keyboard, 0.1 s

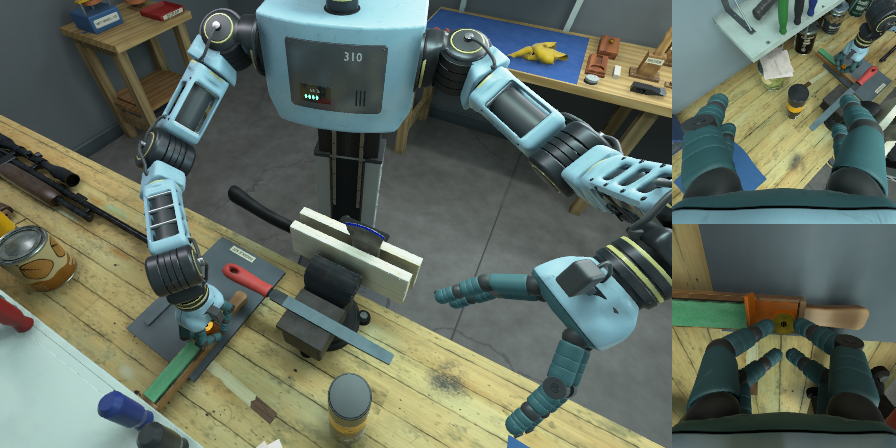R -252 692 296, 0 100 0, 46 0 89, 18, tips 18 -17 130, 19 17 131, -19 10 128, -19 -10 128. L 152 366 130, -71 67 -23, -31 0 95, 112, tips 19 66 131, 19 -66 131, -19 -66 131, -19 66 131. Base. Camera 753, 0 77 64, 100 0 0

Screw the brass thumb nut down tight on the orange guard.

R> r3 w2 q3 z5 thumb 0 -1 0 index 0 1 0 middle 0 1 0 ring 0 -1 0
